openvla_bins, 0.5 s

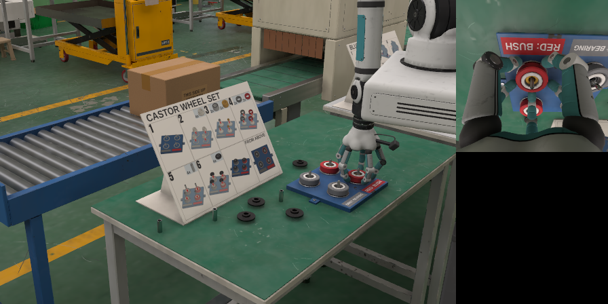R 380 65 1612, -1 92 39, -100 -3 6, 63, tips 0 -41 147, 38 -13 147, 23 32 147, -23 31 147, -38 -12 147. Base. Camera 722, 1 -92 -39

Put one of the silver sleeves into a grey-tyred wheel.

128 111 121 128 128 128 108 128 128 128 128 128 128 128 127 128 129 128 128 128 128 128 128 128 128
